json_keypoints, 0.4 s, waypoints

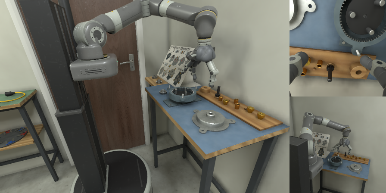R 593 -112 132, 8 7 -99, -20 98 5, 96, tips 0 -67 176, 30 125 157, 0 52 178, -30 125 156. Camera 176 -758 372, 15 90 -41, 98 -19 -7
{"arm": {"points": [582.9, -120.5, 251.0, 604.1, -169.2, 128.7, 581.0, -55.5, 134.6], "thumb": [0.0, -67.0, 175.9], "index": [30.3, 124.9, 156.8], "middle": [0.0, 52.4, 177.9], "ring": [-30.3, 125.3, 156.4]}}

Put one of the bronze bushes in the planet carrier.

{"arm": {"points": [623.1, -142.5, 250.5, 642.1, -175.3, 129.2, 625.3, -93.4, 133.3], "thumb": [0.0, -51.9, 175.9], "index": [30.3, 124.9, 157.1], "middle": [0.0, 33.2, 177.9], "ring": [-30.3, 125.2, 156.5]}}
